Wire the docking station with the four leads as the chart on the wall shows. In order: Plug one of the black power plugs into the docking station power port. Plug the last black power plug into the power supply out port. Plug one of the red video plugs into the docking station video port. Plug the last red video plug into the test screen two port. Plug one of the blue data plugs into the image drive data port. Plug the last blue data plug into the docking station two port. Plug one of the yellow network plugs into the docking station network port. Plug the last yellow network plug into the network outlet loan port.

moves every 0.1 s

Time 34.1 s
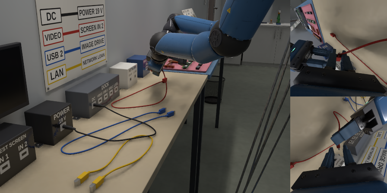C519 R504566555456571445461430441030e581525525 L509572549499561579455571445019e548521434

R517481517507500499500 L499500498499500501500
R517488514514501498500 L496500494497499501500
R517494511519502496500 L491499489494497502500
R518495511523503495500 L487498483490496504500
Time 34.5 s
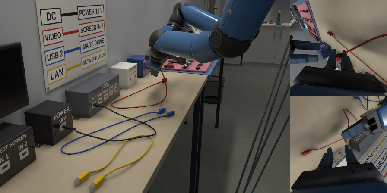C519 R511562562458583464457447427040e585527522 L506572546495566575455565439019e548522433

R519497512525503495500 L482498476486495506500
R519500513525502495500 L478498470483494507500
R518502513523502496500 L474498466480492508500
R516504512520502496500 L470500461477491509500
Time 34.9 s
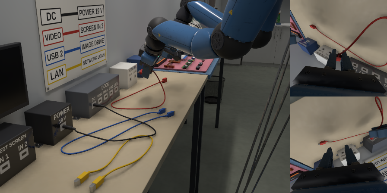C519 R520562567462593499451479415040e592530512 L496571532481582553457541420019e548522432

R514504510517502497500 L469501461477490510500
R511503508514501497500 L472502464479491510500
R508503505511501498500 L477502469483493509500
R506502504507501499500 L482502474486494507500
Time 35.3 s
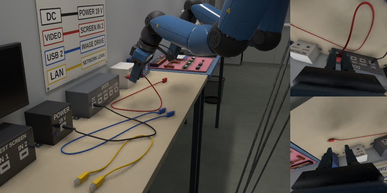C519 R524563570466593516449496414040e597531506 L486572518466590527463514408019e547521433

R503500502504501499500 L486501481489495505500
L490501488492497504500
R500501500 L495501493
L498500497498499501500
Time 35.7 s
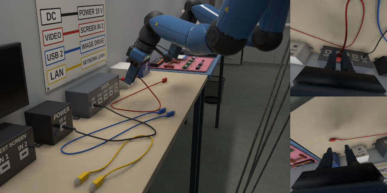C519 R524563571467592520449500414040e598531505 L481572512460590514467500405019e546520435

hold
hold
hold
hold
L497502493
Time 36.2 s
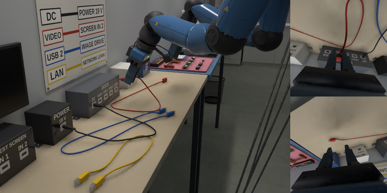C519 R524563571467592520449500414040e598531505 L481572511459590514468500405019e546520435

L493504485
R500499500 L489507477
L486508472
L485509469
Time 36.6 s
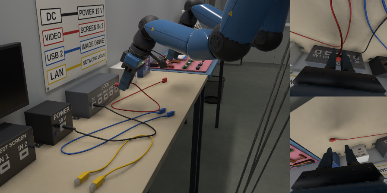C519 R524563571467592520449500414040e598531505 L476575501459590514468500405019e546523429

L485509470
L487511477
L490514485
L492516494
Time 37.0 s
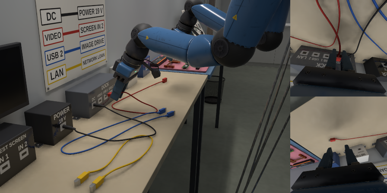C519 R524563571467592520449500414040e598531505 L471581492459590514468500405019e546525423

L494516500
L494513502
L493509502
L493505502
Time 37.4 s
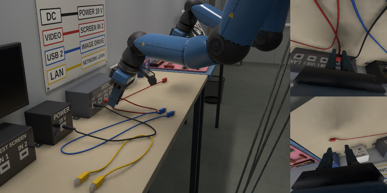C519 R524563571467592520449500414040e598531505 L467586493459590513468500405019e544524425

L493502503
L493500503
L493500502
L493499502
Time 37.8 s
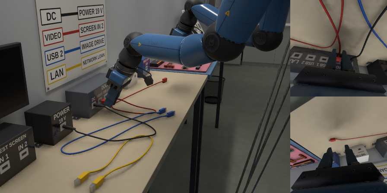C519 R525563571467592520449500414040e598531505 L465587493460590513468500405019e542522427

L491499503
L489500504
L488500504
L489500504501501501500
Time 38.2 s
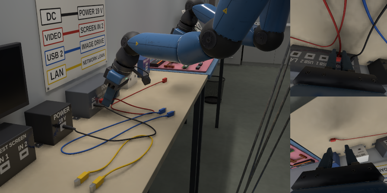C519 R525563571466592520449500414040e598531505 L463587494460591513468500405019e540521428

L493500503
L495500502501500501500
L498500501
L500500500
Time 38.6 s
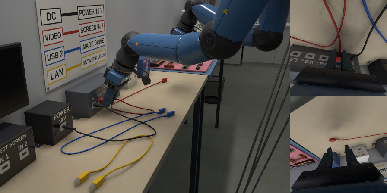C519 R525563571467592520449500414040e598531505 L463587494460590514467500405019e540522428

L502500500
L502500500
hold
hold
